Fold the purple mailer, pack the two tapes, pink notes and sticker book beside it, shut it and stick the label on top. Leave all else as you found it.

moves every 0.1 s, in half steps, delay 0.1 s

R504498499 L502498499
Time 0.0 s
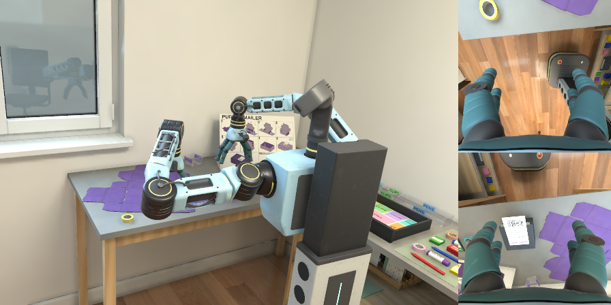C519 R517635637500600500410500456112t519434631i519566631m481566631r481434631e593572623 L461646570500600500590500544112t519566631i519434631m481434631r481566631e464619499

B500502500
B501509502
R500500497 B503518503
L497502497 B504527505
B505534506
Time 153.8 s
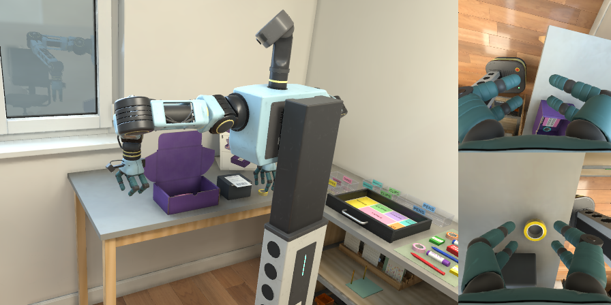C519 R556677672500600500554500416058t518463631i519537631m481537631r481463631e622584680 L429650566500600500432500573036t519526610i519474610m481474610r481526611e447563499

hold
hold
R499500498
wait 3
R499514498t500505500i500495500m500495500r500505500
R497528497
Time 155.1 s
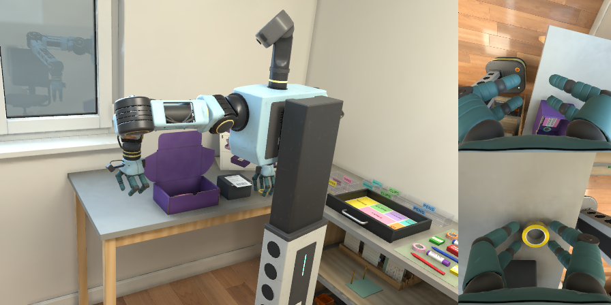C519 R555684671500600500554500416044t518470631i519530631m481530631r481469631e619588681 L429650566500600500432500573036t519526610i519474610m481474610r481526611e447563499

Rt500504500i500495500m500495500r500505500
Rt500504500i500495500m500495500r500505500
Rt500504500i500495500m500495500r500505500
Rt500504500i500495500m500495500r500505500
Rt500504500i500495500m500495500r500505500
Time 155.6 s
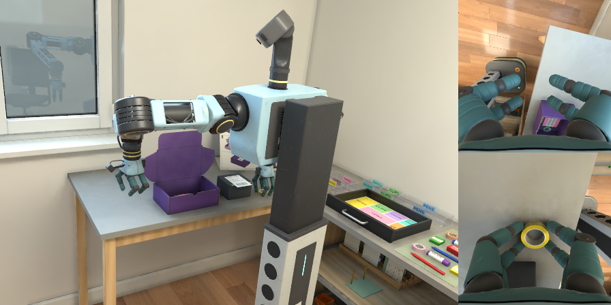C519 R555684671500600500554500416034t518476631i519526631m481524631r481476631e618588681 L429650566500600500432500573036t519526610i519474610m481474610r481526611e447563499

Rt500504500i500495500m500495500r500505500
Rt500499500i500500499m500500499r500505500
Rt500503499i500494498m500494498r500505498
Rt500508497i500485495m500485495r500513495
Rt500514495i500477492m500477491r500520492
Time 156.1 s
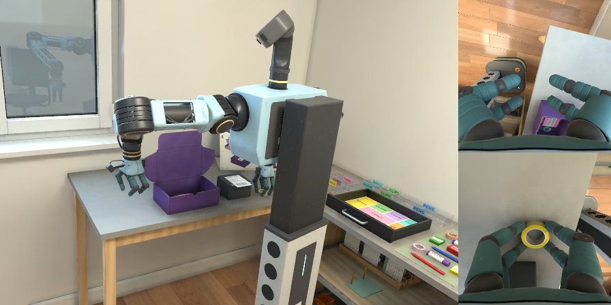C519 R554684671500600500554500416029t518478631i519524631m481522631r481480631e618588681 L429650566500600500432500573036t519526610i519474610m481474610r481526611e447563499

Rt500515495i500477492m500478491r500520492
Ri500479492r500520492
R503500500m500481492
hold
hold
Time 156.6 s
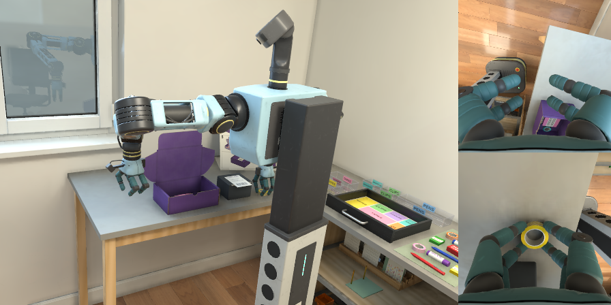C519 R555685671500600500554500416023t519481630i519521630m481518630r481482630e618588681 L429650566500600500432500573036t519526610i519474610m481474610r481526611e447563499

hold
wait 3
R503460500
R497418500
R476380499
R448366491e490470513
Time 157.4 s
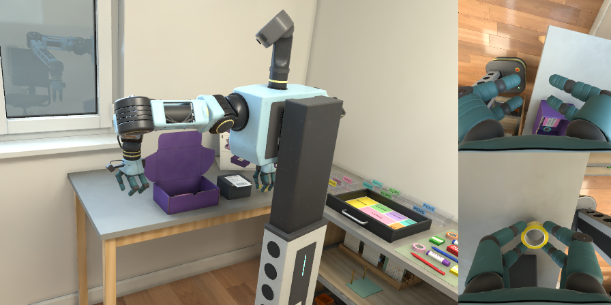C519 R554677672500600500554500416023t519481630i519521630m481518630r481482630e620586680 L429650566500600500432500573036t519526610i519474610m481474610r481526611e447563499

R413380474e448496531
R385404456e400522542
R361438439e361542546
R350464430
R345484424
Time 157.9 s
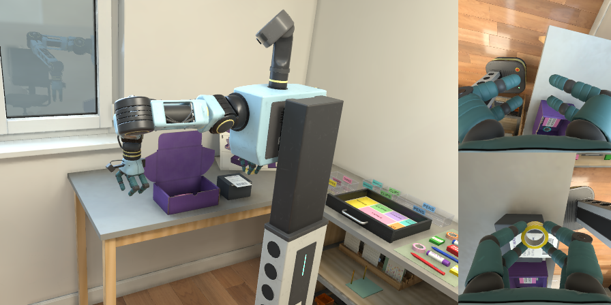C519 R534657664500600500554500416023t519481630i519521630m481518630r481482630e609586686 L429650566500600500432500573036t519526610i519474610m481474610r481526611e447563499

R345496421
R345506421
R345512421
R345516421
R346518422
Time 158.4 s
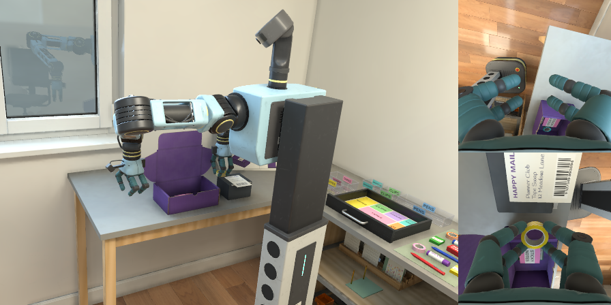C519 R502657649501600500554499416023t519481630i519521630m481518630r481482630e572596685 L429650566500600500432500573036t519526610i519474610m481474610r481526611e447563499

R349524426
R358534431
R394562448
R435590466
R470600486
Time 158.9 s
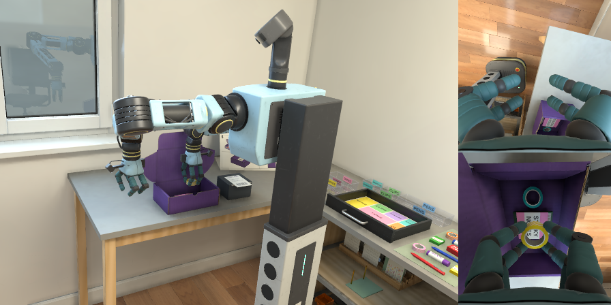C519 R473665634501600500554499416023t519481630i519521630m481518630r481482630e543600668 L429651566500600500432500573036t519526610i519474610m481474610r481526611e447563499

R492590496
R501560502
R503532503
hold
hold
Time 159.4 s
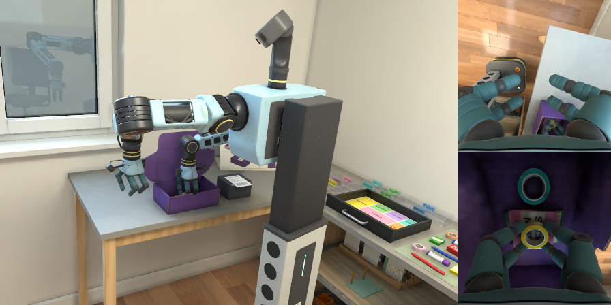C519 R471679633500600500554500416023t519481630i519521630m481518630r481482630e540605660 L429650566500600500432500573036t519526610i519474610m481474610r481526611e447563499

hold
hold
Rt500506498i500489497m500490497r500510496
Rt500499500i500499500m500499500r500499500
Rt500498500i500502500m500502500r500498500
Rt500496500i500504500m500504500r500496500
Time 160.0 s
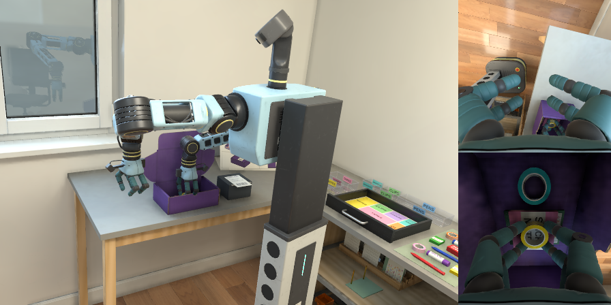C519 R471679633500600500554500416027t519479630i519522631m481519631r481480630e540605660 L429650566500600500432500573036t519526610i519474610m481474610r481526611e447563499

Rt500492500i500509500m500510500r500490500
Rt500490500i500510500m500512500r500488500
Ri500506500m500509500r500491500
Rt500497500i500502500m500504500r500496500
Rt500500501
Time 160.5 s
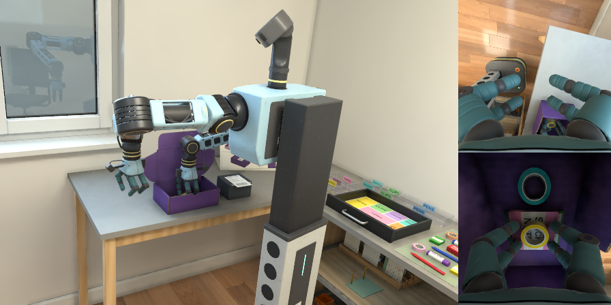C519 R471679633500600500554500416046t519469630i519531631m481530631r481469630e540605660 L429650566500600500432500573036t519526610i519474610m481474610r481526611e447563499

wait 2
R503496500e496492501 L503494500
R503486500e496480501 L503484500e500488500
R503470500e497466500 L503468500e498472501
R504452499e497452500 L503452500e500456500
R504436499e498444501 L504438499e502444499
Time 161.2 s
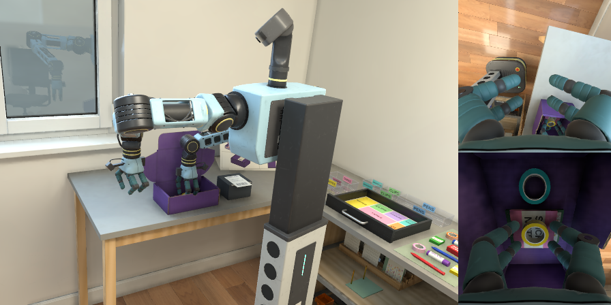C519 R471677634500600500554500416045t519469631i519531631m481531631r481469630e540603661 L429648566500600500432500573036t519526610i519474610m481474610r481526611e447561499

R504430499e498440501 L504432499e502440499
R503432500e497440500 L503432500e502440499
R503440500e497442497 L503438500e500444500
R503442500e497442497 L503442500e498444501
R503442500e497442497 L503442500e498444501
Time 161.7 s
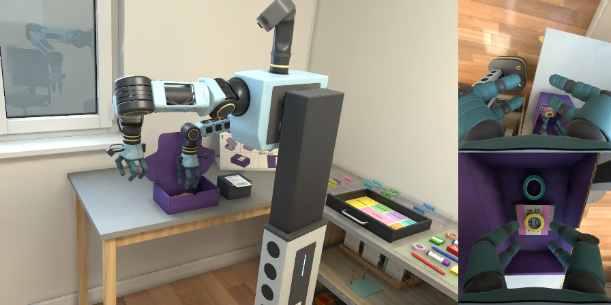C519 R471664633500600500554500416045t519469631i519531631m481531631r481469630e540591661 L429635566500600500432500573036t519526610i519474610m481474610r481526611e447549498

R503440500e497440497 L503440500e498442501
R503442500e497442497 L503440500e498444501
R503450500e498444494 L503450500e497448503
R503466500e496458493 L503466500e495462504
hold
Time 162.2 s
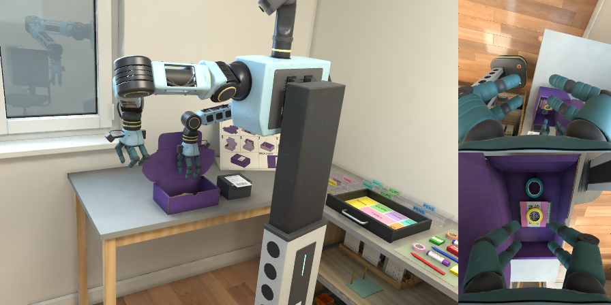C519 R471653633500600500554500416045t519469631i519531631m481531631r481469630e540579661 L429624566500600500432500573036t519526610i519474610m481474610r481526611e447537499

hold
hold
hold
Lt500501502i500499502m500498502r500501502
Lt500509511i500491511m500491511r500509511
Lt500522518i500476519m500476519r500523518
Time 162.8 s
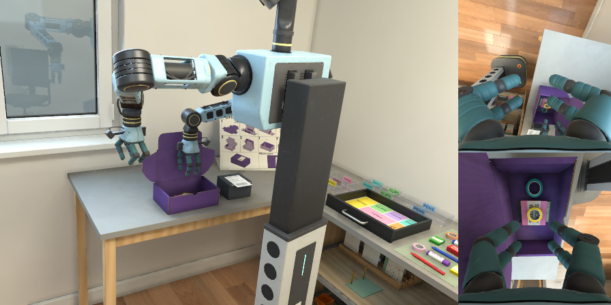C519 R471651634500600500554500416045t519469631i519531631m481531631r481469630e540576660 L429622566500600500432500573036t519526611i519474611m481474610r481527611e447535499

Lt500531518i500468519m500468519r500532518
Lt500530510i500472512m500472512r500527512
Li500479504m500479504r500521504
Lt500509500
hold
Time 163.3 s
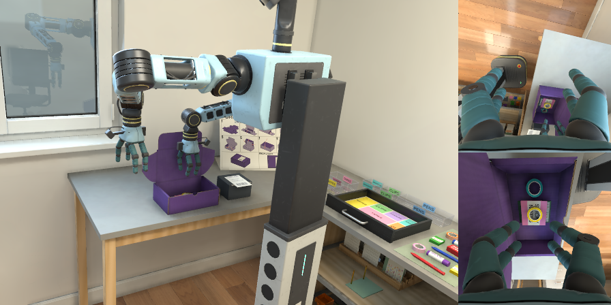C519 R471651634500600500554500416045t519469631i519531631m481531631r481469630e540576660 L429622566500600500432500573110t518564631i519438631m481438631r481562631e447534499

hold
B500503499
B500511494
L500498497 B500522486
L498500494 B499534479
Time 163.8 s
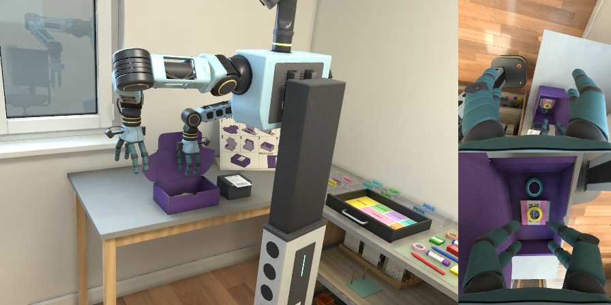C519 R470651633500600500553500415045t519469631i519531631m481531631r481469630e539576659 L428621566499600500433500574112t518566631i519434631m481434631r481566631e445534498

B499542474
B500547472
B500548471
B500545472
B500539476
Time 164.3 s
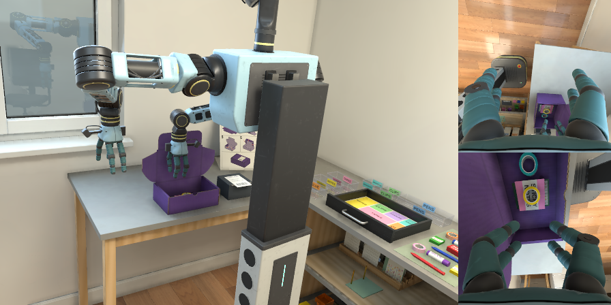C519 R459651625500600500545500411045t519469631i519531631m481531631r481469630e531576645 L410622562500600500440500580112t518566631i519434631m481434631r481566631e422534494

B500529482
B500517489
B500506496
hold
hold
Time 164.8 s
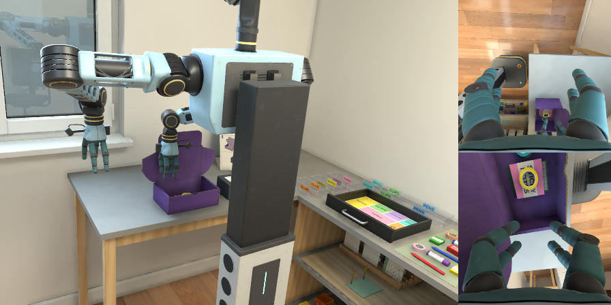C519 R452651622500600500539500408045t519469631i519531631m481531631r481469630e526576638 L400622562500600500445500583112t518566631i519434631m481434631r481566631e407535493

hold
hold
R544494521498496504500t500503500i500498501m500498501r500502501 L522504536503500495500t500498500i500502500m500503500r500497500
R589488548495492509500t500505500i500490501m500490501r500510501 L550508578507500489500t500487500i500512500m500512500r500487500
R630484571493488514500t500505500i500494500 L574508613510500487500m500512500
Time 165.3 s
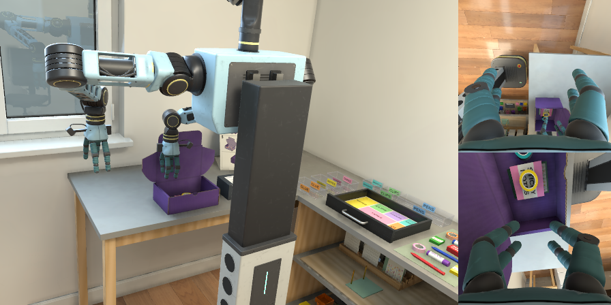C519 R454651623499600500540500408044t519470631i519530631m481530631r481469631e527576639 L401622563501600501445500583112t518565631i519434631m481434631r481565631e407535494

R644482578492486515500t500505500i500494500m500495500r500505500 L582508627511500485500t500488500i500511500m500511500r500488500
R647480575493486514500t500505500i500496500m500496500r500504500 L582508627511500485500t500489500i500510500m500511500r500488500
R644478572492486512500t500503500i500495499m500495499r500505499 L577510623510500484500t500488500i500511500m500511500r500488500
R641478572492486512500t500507498i500487496m500487496r500513496 L575512620510500484500t500488500i500511500m500511500r500488500
R634474573492486512500t500503499i500495499m500495499r500505499 L576512622513500484500t500488500i500510500m500511500r500488500
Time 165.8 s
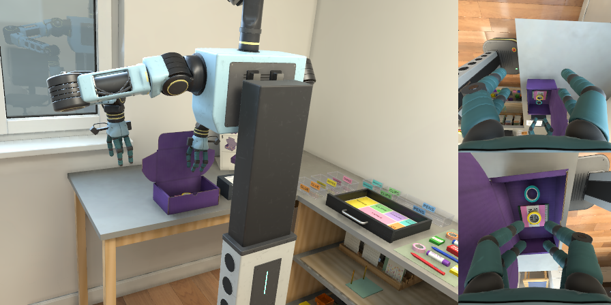C519 R480647638489599494548500412028t519477631i519522631m481521631r481478631e559573653 L416624588511599507445500583080t519546631i519450632m481451631r481547631e402556509

R615460576492488512500t500501500i500501500m500503500r500498500 L576510625513500484500t500488500i500511500m500511500r500488500
R588438577493492514500r500494502 L568512625513498484500t500488500i500511500m500511500r500488500
R548416580493494514500i500505501 L537516625511488485500t500488500i500511500m500511500r500488500
R510404583492498512500e529450510 L504518620511480488500t500489500i500512500m500512500r500488500
R470428593492498512500 L488514586508480494500t500495500i500512500m500512500r500493500e516518562
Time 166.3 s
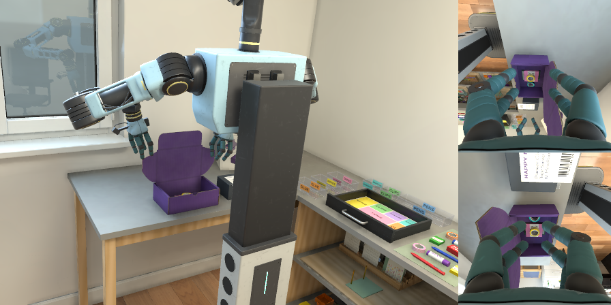C519 R501638654481597488554501416024t519480631i519519630m481520630r481480631e585563655 L429627614522596514443501583047t519528631i519466632m481466631r481531631e404571531

R445460596492500509500 Lt500496500i500507500m500506500r500495500
R450484571495500507500 Li500506500m500506500r500496500
R471494537 L496500501503498500500t500497499i500504499m500504499r500496499
R490496513500500503500 Lt500493498i500510497m500510497r500490497
Lt500499500i500502500m500502500r500499500
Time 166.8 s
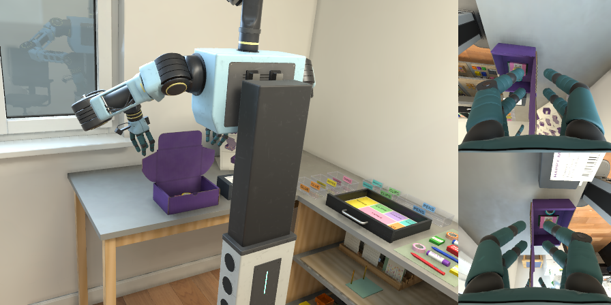C519 R493629670475595483555499416025t519480631i519521631m481521631r481480631e580560658 L427629626524595519437500577028t519521631i519477632m481478631r481522631e406574538

Lt500501500
L502500499i500498501m500497501
R496514495t500510500i500490500m500490500r500505500 L504514502t500496500i500504500m500504500r500497500
R488540489500504500500 L511540504500496500500t500496500i500505500m500505500r500496500
R483564483t500505500i500494500r500505500 L516562507i500505500r500495500
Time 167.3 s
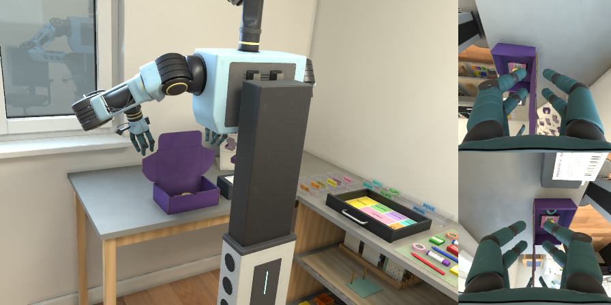C519 R493629671474595483555500416022t519481631i519520631m481520631r481480631e579560658 L428629626524595520437500577023t519519631i519480631m481480631r481520631e406574538

R479576481501504502500t499503500i500496500m500496500r500506500 L522576510t500496500i500505500m500505500r500496500
R483566486m500498500r500505500 L518566509i500505500m500505500r500496500
R489542491t500504499i500496499m500497499r500505498 L512542505t500496500i500505500m500505500r500496500
R497518490502512499500t500501500i500499500m500499500r500503500 L508518501501490502500t500496500i500505500m500505500r500496500
R504506486502530499500t500504499i500495498m500495498r500506498 L509506492501476502500t500496500i500505500m500505500r500496500
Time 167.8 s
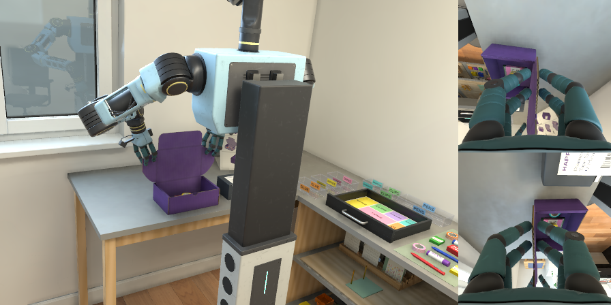C519 R489642668474595483553500415006t518489631i519511631m481511631r481488631e574566656 L430642628524595520435500576009t519513631i519488631m481488631r481513631e410579541

R507500481500550500500t500506497i500490496m500490496r500510496 L514500488500462500500t500496500i500505500m500505500r500496500
R509498477501560502500t500499501i500500501m500501501r500499501 L515498487500452500500t500501500i500505500m500505500r500496500
R508498475501566502500t500498501i500503502 L518498487500446500500i500504500m500500499r500496500
R504498473500570500500t500498501i500505502 L518498487500440500500m500500499r500498500
R501500473498574501500i500503501m500501501 L519500489502434499500t500493498i500506497m500508497r500495498
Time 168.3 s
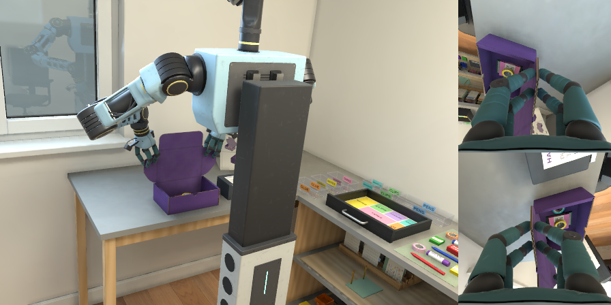C519 R490642665470595493524501403003t519489632i519508630m481510631r481491630e579567655 L433643626518595525418500558002t519513631i519494631m481492632r481509631e410580537

R498500470500576503500i500501500e505510493 L524500491502428499500t500487495i500512493m500517493r500489495
R496500470500576503500t500503499 L528500493503426500500t500483493i500517489m500522489r500483490
R494500468503578503500t500504499 L530500493504424502500i500515491
R493502467504578505500t500505498m500498499 L532500491507422502500t500486494m500519490
R492502465505578509500t500506498 L533502493510422502500r500483491
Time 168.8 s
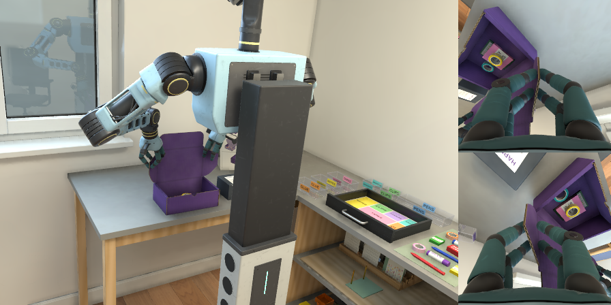C519 R490643660471595512466501406008t519486632i519511631m481513632r481489631e580571653 L437643625501595532400499506000t519511631i519497630m481493631r481507630e414585534

R492504465507578512500t500506498m500497499 L535504492514422501500
R492506462510576515500t500506498 L538506492518424503500
R495510463514574520500 L536510490524428504500
R494514461519568523500t500505498 L537512488529432507500
R499518462523558525500 L536518483535442510500
